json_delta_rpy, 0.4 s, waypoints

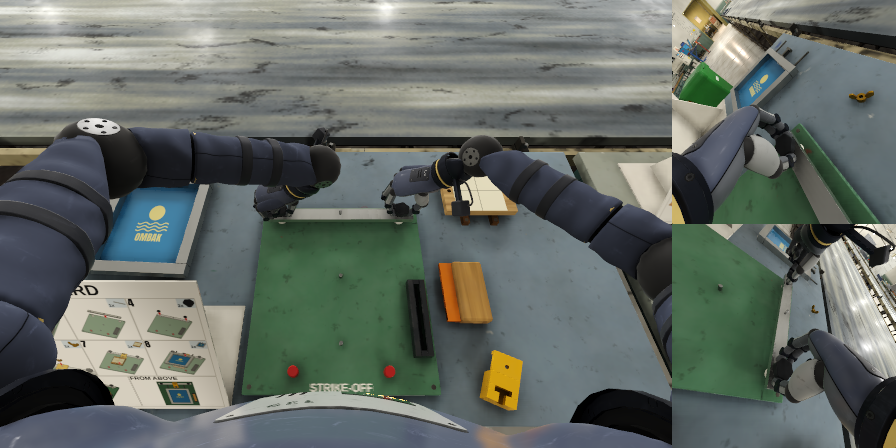R 530 -137 62, 0 -1 -100, 22 97 -1, 23, tips 15 28 124, 24 66 125, 6 65 125, -10 40 59, -21 40 54. L 520 144 61, 0 0 -100, -14 -99 0, 21, tips 15 -29 124, 25 -65 125, 5 -64 124, -9 -40 60, -21 -40 55. Base. Head 2 60. Camera 117 1 704, 50 2 -87, 3 -100 0

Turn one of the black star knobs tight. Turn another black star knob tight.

{"right": {"position": {"x": -0.1, "y": 1.5, "z": 1.8}, "rotation": {"roll": 0.6, "pitch": -0.2, "yaw": -39.2}, "grip": 0.08, "thumb": {"thumb_x": 3.3, "thumb_y": 30.1, "thumb_z": -11.7}, "index": {"index_x": -2.9, "index_y": -17.5, "index_z": -5.7}, "middle": {"middle_x": -0.5, "middle_y": -15.7, "middle_z": -6.9}, "ring": {"ring_x": -0.5, "ring_y": 1.3, "ring_z": -2.6}, "little": {"little_x": 0.0, "little_y": 1.1, "little_z": -2.1}}, "left": {"position": {"x": 1.0, "y": 0.6, "z": 2.7}, "rotation": {"roll": -0.1, "pitch": 0.2, "yaw": -40.1}, "grip": 0.06, "thumb": {"thumb_x": 3.8, "thumb_y": -28.8, "thumb_z": -11.1}, "index": {"index_x": -2.9, "index_y": 17.2, "index_z": -6.0}, "middle": {"middle_x": -0.1, "middle_y": 13.6, "middle_z": -6.0}, "ring": {"ring_x": 0.0, "ring_y": -0.4, "ring_z": -2.7}, "little": {"little_x": 0.1, "little_y": 0.4, "little_z": -1.7}}, "base": {"forward": 0.1, "left": 0.0, "turn_left": 0.0}, "head": {"pan": -0.2, "tilt": -0.1}}
